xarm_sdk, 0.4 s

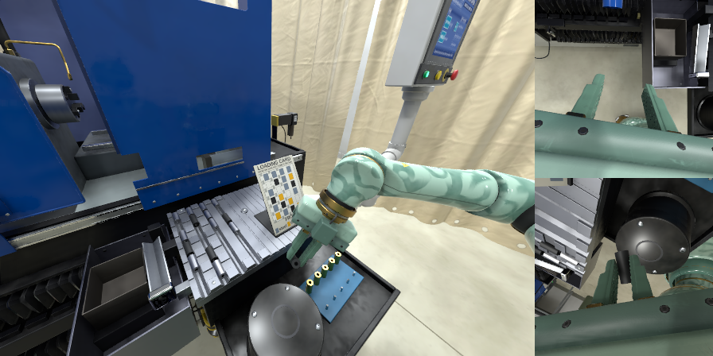R 440 -191 217, 7 48 -88, -61 -68 -42, 17. L 410 338 378, 50 1 -87, 0 -100 -1, 50. Base. Head -23 29. Camera 233 -35 542, 81 -34 -48, -39 -92 0
right.set_servo_cartesian([439.8, -191.2, 217.1, -154.6, 14.1, -35.2])
right.set_gripper_position(128)
left.set_servo_cartesian([410.1, 337.8, 378.4, -179.6, -30.0, -0.1])
left.set_gripper_position(386)
base.move(0.0, 0.0, 0.0)
head.move(-22.9, 28.6)

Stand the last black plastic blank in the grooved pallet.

right.set_servo_cartesian([465.0, -131.3, 225.8, -160.8, -6.9, -17.4])
right.set_gripper_position(0)
left.set_servo_cartesian([410.0, 337.8, 378.4, -179.7, -30.0, -0.1])
base.move(0.0, 0.1, 0.0)
